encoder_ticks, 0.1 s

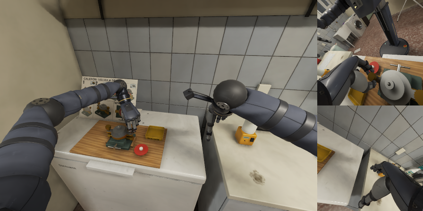R joints 92 17 -75 97 -123 97 -106, 560 5 222, 0 0 -100, 100 0 0, 96, tips 15 -12 123, 21 106 124, 4 106 125, -13 107 122, -28 104 102. L joints 95 53 -102 63 130 -99 -111, 524 370 114, 0 0 -100, 52 86 0, 22, tips 15 -27 125, 24 -64 126, 6 -64 126, -10 -40 66, -21 -39 59. Torso joints 669. Base. Camera 132 36 553, 78 35 -52, 40 -92 0
3092,2240,1197,3157,648,3153,841,96,15,-12,123,21,106,124,4,106,125,-13,107,122,-28,104,102,3132,2656,892,2761,3532,921,784,22,15,-27,125,24,-64,126,6,-64,126,-10,-40,66,-21,-39,59,669,0,0,2048

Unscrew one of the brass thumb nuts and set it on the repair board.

3092,2240,1197,3157,648,3153,841,96,15,-12,123,21,106,124,4,106,125,-13,107,122,-28,104,102,3132,2667,895,2772,3535,937,811,6,16,-42,120,23,-59,123,6,-58,122,-10,-40,63,-21,-39,57,668,0,0,2048
